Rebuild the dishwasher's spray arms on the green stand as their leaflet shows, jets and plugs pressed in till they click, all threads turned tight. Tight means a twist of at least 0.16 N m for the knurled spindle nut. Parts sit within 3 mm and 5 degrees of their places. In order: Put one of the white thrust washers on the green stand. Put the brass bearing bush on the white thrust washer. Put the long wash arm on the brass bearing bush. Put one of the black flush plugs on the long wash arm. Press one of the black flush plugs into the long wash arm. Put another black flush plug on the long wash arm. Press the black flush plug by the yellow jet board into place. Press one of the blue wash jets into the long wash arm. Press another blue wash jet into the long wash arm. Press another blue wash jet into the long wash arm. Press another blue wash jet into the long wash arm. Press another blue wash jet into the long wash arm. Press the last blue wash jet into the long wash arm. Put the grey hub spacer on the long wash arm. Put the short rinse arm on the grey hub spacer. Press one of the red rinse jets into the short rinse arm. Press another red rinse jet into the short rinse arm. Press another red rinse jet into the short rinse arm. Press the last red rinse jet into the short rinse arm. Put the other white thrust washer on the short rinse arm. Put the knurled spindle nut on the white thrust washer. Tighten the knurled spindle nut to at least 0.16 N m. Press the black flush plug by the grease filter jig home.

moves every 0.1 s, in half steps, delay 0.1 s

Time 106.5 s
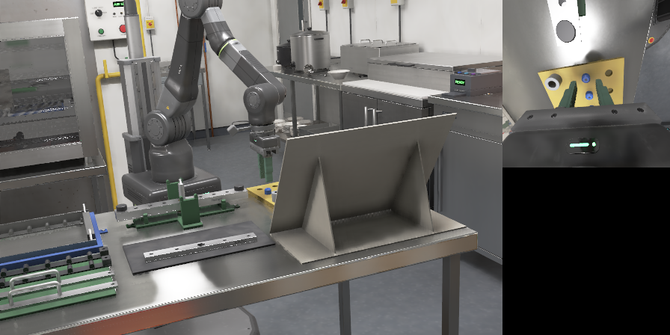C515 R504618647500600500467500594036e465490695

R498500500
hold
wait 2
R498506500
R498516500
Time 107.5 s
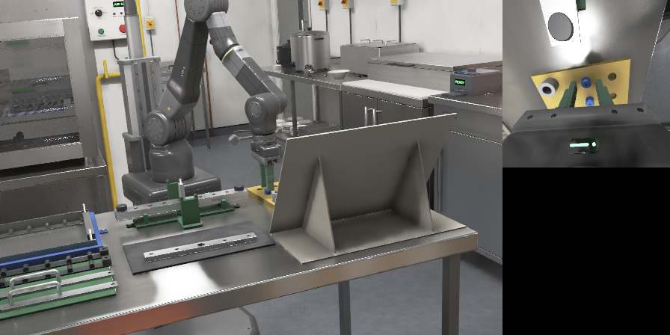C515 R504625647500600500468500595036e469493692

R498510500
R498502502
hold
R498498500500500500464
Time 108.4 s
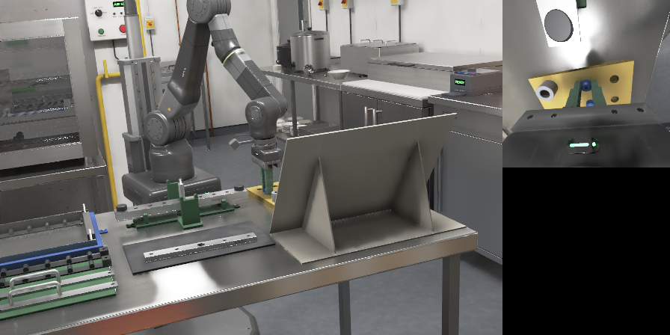C515 R504627647500600500468500595018e471494691

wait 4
R498484500
R496466501
R489452498
R476444493
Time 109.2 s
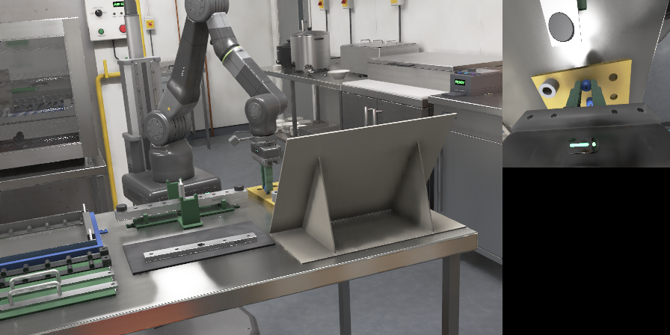C515 R504624646500600500468500595018e468492692

R454442483
R436446476
R421454471
R414462467
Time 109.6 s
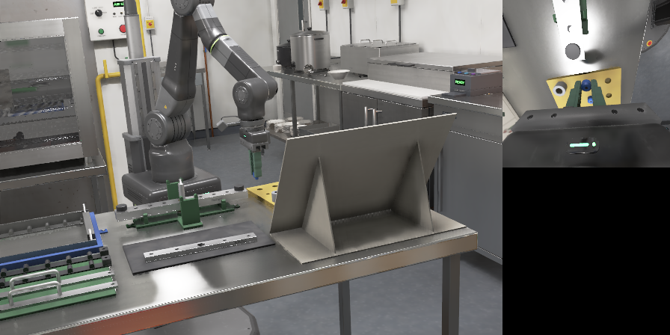C515 R494612643501600500468500595018e457487696

R409470466
R409474466
R409476466
R409476464
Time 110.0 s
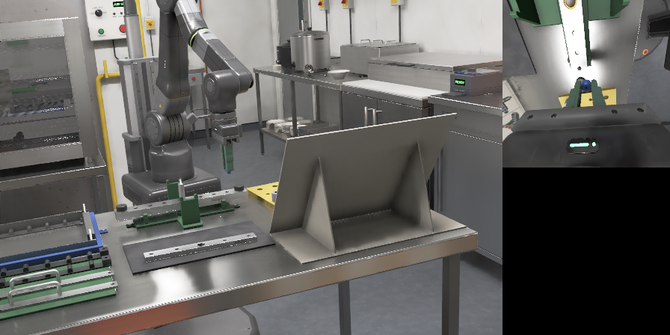C515 R475604635501600500468500595018e446484697

R409478464
R409478464
R409478464
R409478464
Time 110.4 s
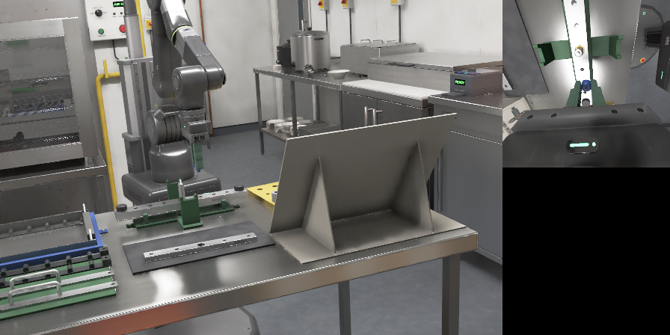C515 R455599627501600500468500595018e438483697

R409480466
R409484466
R413494465
R418506468
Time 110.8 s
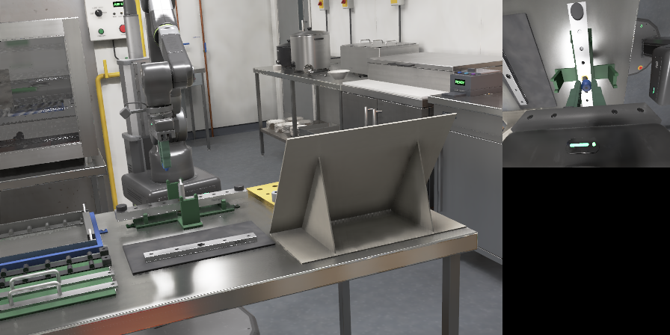C515 R435595619501600500468500595018e433483694

R427520472
R440534478
R458548484
R474558491
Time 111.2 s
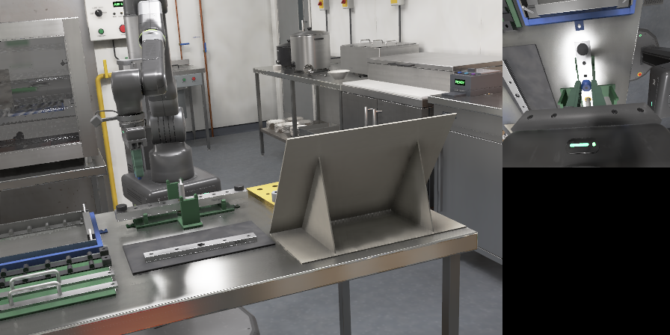C515 R419599613501600501468500595018e429485686

R487552497498502500500
R496536499
R500518502
hold
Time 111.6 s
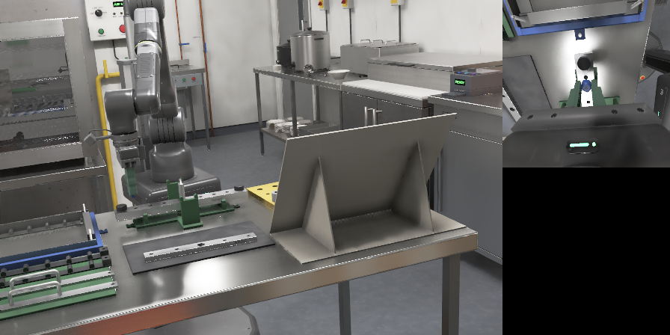C515 R415610611500600500468500595018e428489678

hold
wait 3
R502498502
hold
hold
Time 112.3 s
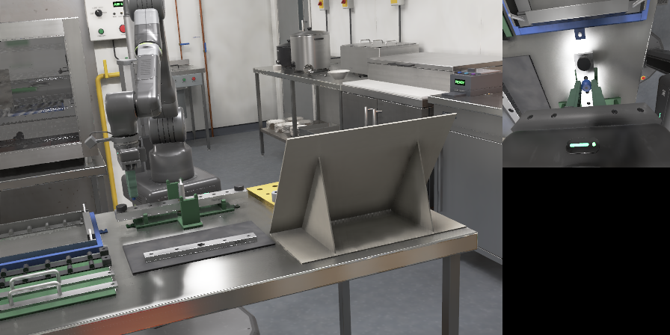C515 R415611611500600500468500595018e428489677

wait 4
R500510502500498500500
R502524502
R502528502
R502524502
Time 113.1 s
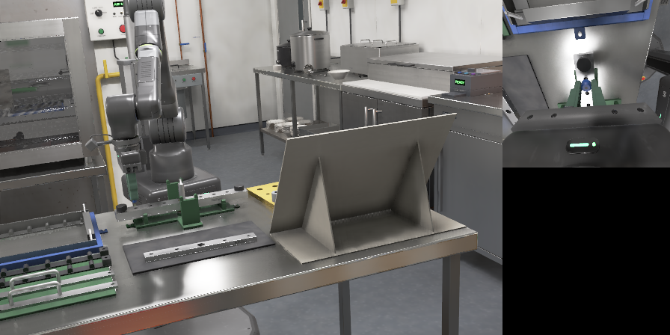C515 R415614611500600500468500595018e428490675

R500520502
R500518502
R500520502
R500524502
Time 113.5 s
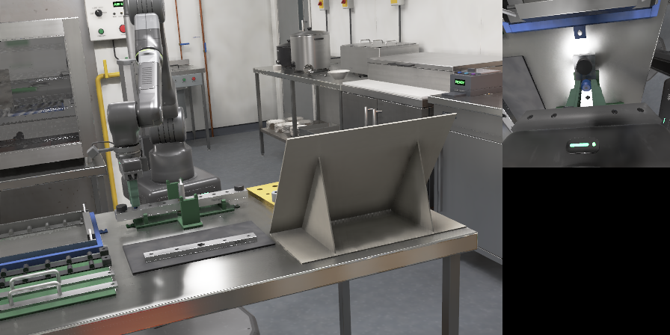C515 R415618611500600500467500595018e428491673

R500520502
hold
R500510502
R500502502
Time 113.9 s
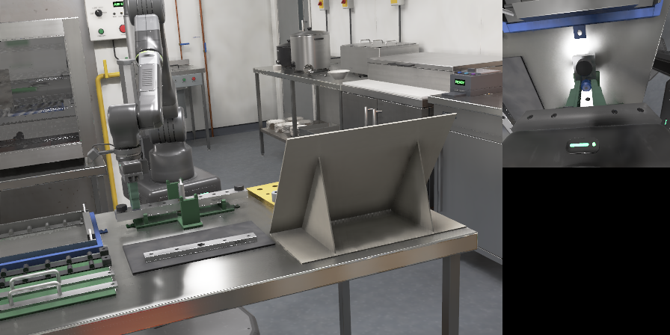C515 R415619611500600500467501595018e428492672

R500494502
R500488502
R500488502
hold
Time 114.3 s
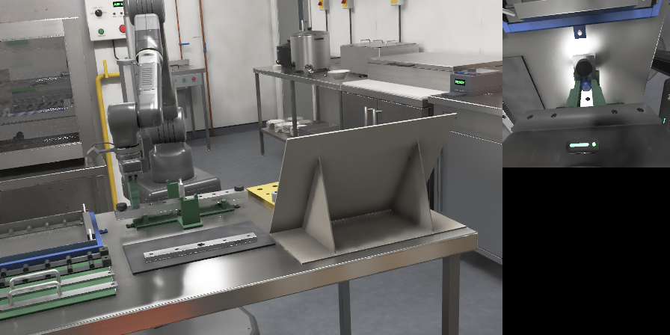C515 R416618611500600500467500595018e428491673

hold
hold
R500502502
R500506502500500500510
R500504502
